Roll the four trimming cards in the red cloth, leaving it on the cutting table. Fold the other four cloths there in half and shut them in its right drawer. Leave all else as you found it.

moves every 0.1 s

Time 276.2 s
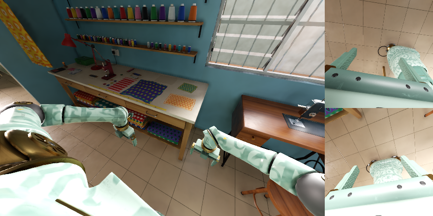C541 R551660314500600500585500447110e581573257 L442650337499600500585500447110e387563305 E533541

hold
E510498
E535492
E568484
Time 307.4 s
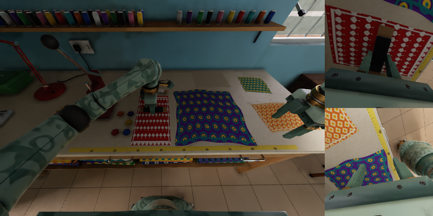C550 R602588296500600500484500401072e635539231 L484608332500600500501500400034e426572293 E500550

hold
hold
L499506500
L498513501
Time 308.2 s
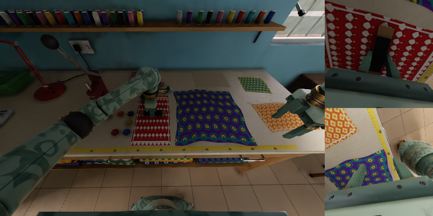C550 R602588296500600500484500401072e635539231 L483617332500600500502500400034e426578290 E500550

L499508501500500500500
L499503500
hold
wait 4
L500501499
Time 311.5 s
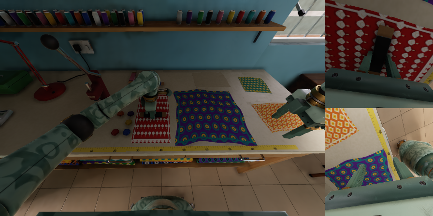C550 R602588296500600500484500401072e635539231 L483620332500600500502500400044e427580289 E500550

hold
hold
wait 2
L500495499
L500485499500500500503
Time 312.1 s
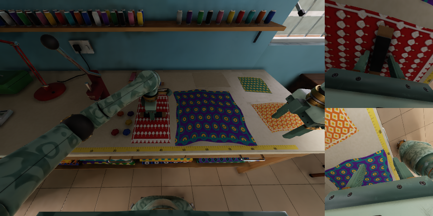C550 R602588296500600500484500401072e635539231 L483620332500600500502500400048e426579289 E500550

L499478499500500500505
L499477499
L500477500500500500503
L500477500
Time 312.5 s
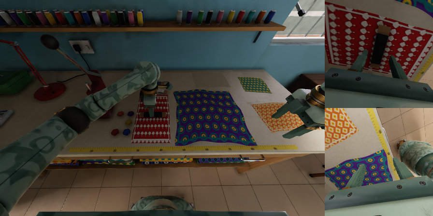C550 R602588296500600500484500401072e635539231 L483610332500600500502500400056e425573293 E500550

L500482499
L500491499
hold
hold
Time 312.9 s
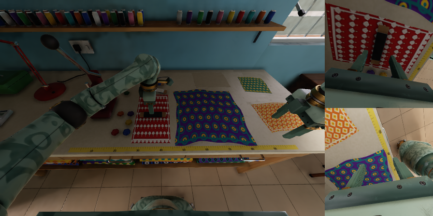C550 R602588296500600500484500401072e635539231 L483605332500600500502500400056e424569294 E500550

L490496486500497500500
L481492471500493500500e469495495
L476491464500491500500e464493493
L476491463499491500503e464490492
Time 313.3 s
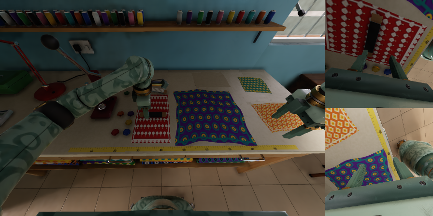C550 R603588296500600500484500401072e635539232 L476603322500600501510501401056e413567292 E500550

L477492463499491500500e466488492
L478491463499491500500e468488491
L477491463499491500500e470487489
L476491464498491500500e470487487
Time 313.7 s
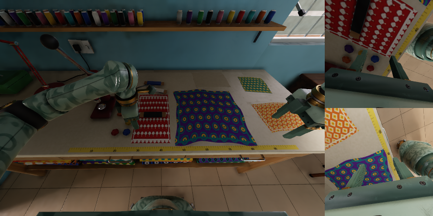C550 R602588296500600500484500401072e635538231 L468599309500600501522501402059e399562288 E500550

L476492465499491500500
L475492467499491500500
L471492471499490501500
L467493475499488501500
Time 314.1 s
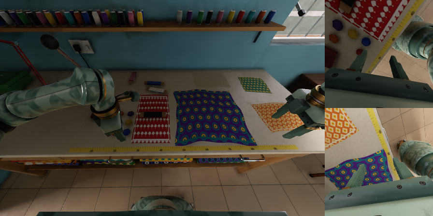C550 R602588296500600500484500401072e635539231 L456595293500600500537500407059e386556280 E500550

L464494478499487500500
L462495480499487500500e466492463
L461495482499486500500
L471496488499489500500
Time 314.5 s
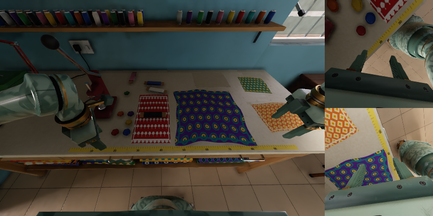C550 R602588296500600500484500401072e635539231 L440593284501600500554500416059e371552265 E500550

L487498495
L497500499
hold
hold
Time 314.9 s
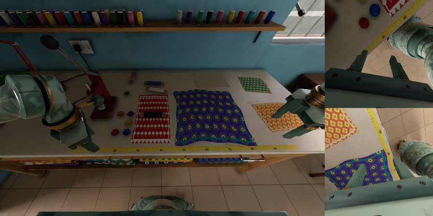C550 R602588296500600500484500401072e635539231 L436593283501600499558499418059e368551261 E500550

B500501501
B503506508
B507515520
L498500501500500500500 B511526534
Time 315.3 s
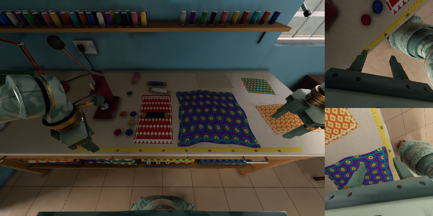C550 R602589296499600500484500401072e634539232 L436593283500600499558499418059e367551261 E500550

B515537547
B518546558
B519551565
L499500499 B520555571
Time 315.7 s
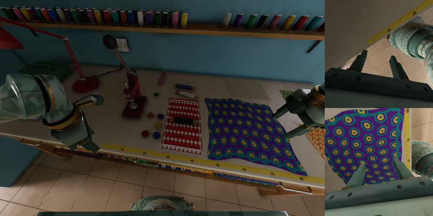C550 R602588296500600500484500401072e634539231 L436593283500600499558499418059e368551261 E500550

B521556573
B521555571
B520552567
B517546559
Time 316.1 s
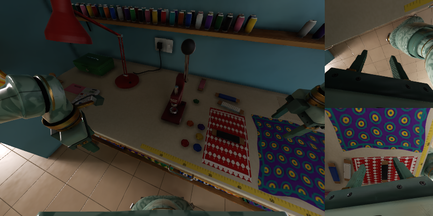C550 R603588296500600500484500401072e635538231 L436593283500600499558499418059e369551260 E500550

B514537548
B511528537
B508517523
hold
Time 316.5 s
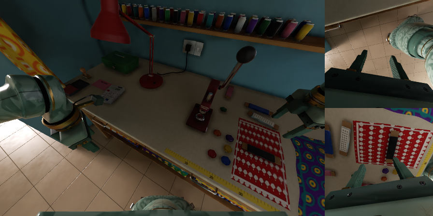C550 R603588296500600500484500401072e635538233 L436593283501600499558499418059e368551260 E500550

hold
hold
hold
hold
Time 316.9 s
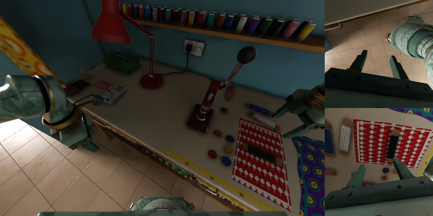C550 R602588296500600500484500401072e635539232 L436593283500600499558499418059e368551261 E500550

hold
hold
E497499
E480495
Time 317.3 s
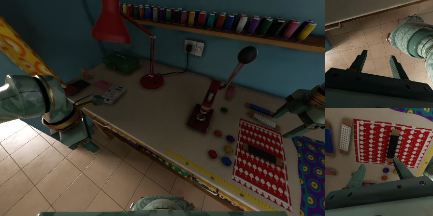C550 R602588297500600500484500401072e635539232 L436593283500600499558499419059e368551261 E500550

E450489
E415481
E388475
E376473
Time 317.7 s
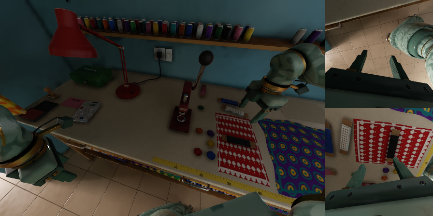C546 R577590324500600500514500401072e627540271 L422594262500600499579499439059e364552221 E483546

E382474
E404479
E439486
hold
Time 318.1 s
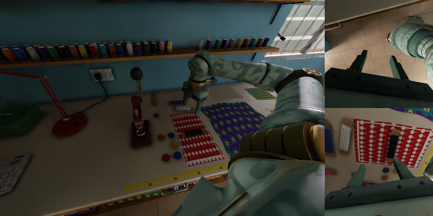C541 R527592348500600500555500416072e595543322 L414597226501600500598499479059e379555164 E457541

hold
hold
hold
hold
hold
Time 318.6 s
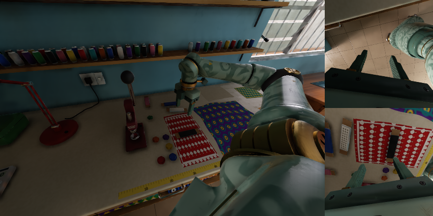C540 R522593349500600500558500419072e591543326 L414597222501600500599499483059e381555159 E455540

R500507513500506500496
R499514526500513500491
R499517532500515500500
R499517532500515500496
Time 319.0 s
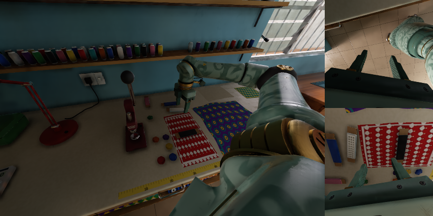C540 R522598358500600499545499411063e588542328 L414597222501600500599499483059e381555159 E455540

R499516532501516500500
R499516532501516500495
R499517532501515500500
R499517532501515501496
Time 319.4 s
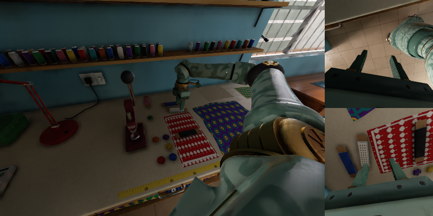C540 R521606373501600499521499402050e581540333 L414597222501600500599499483059e381555159 E455540

R499516531501515501500
R499515529501514500500
R499509519501509500500
hold
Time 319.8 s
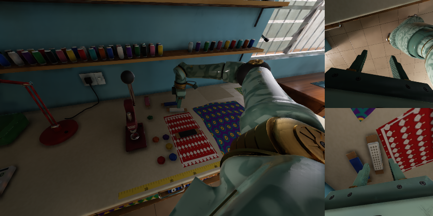C540 R521611383500600500505500400050e574540336 L414597222501600500599499483059e381555159 E455540

hold
hold
hold
hold
R500511502500501500497
